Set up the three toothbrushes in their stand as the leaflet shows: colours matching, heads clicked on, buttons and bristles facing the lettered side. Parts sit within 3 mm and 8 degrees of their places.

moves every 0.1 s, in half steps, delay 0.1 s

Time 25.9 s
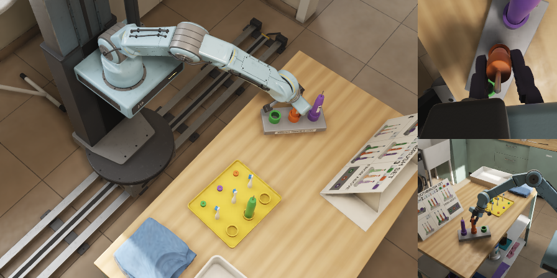C560 R586856494543584532558500419027e491777490

hold
hold
hold
R481498494500502500500
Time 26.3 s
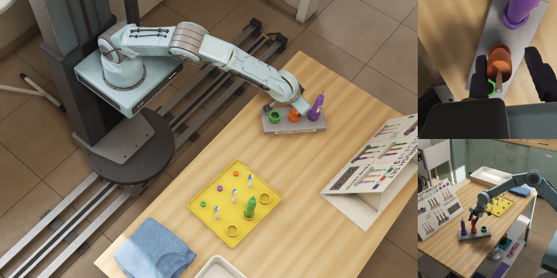C560 R586856494543584532558501419043e491777490

R464494484500506500500
R457490463500516500500
R462494448500528500507
R469498441500542502500
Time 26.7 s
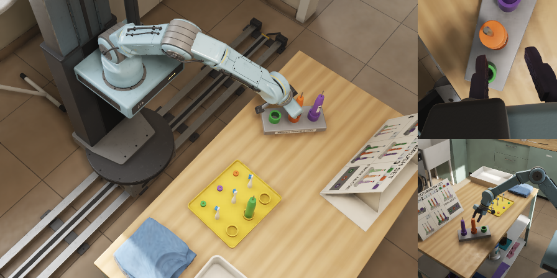C560 R578855489546584528551500414043e486773489

R478502436500554502500
R484504433498558500500
R481504428498560500500
R481502426500560500500
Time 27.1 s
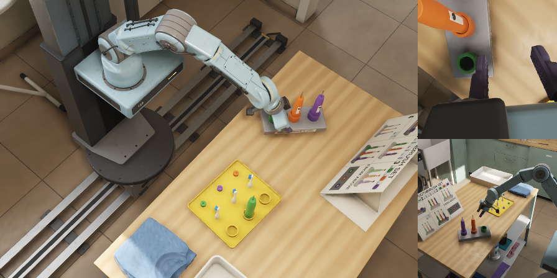C560 R573855474553585507512500401050e482767492

R481504426500560500500
R479504426498560502500
R479504426498558502500
R479504426498560500500
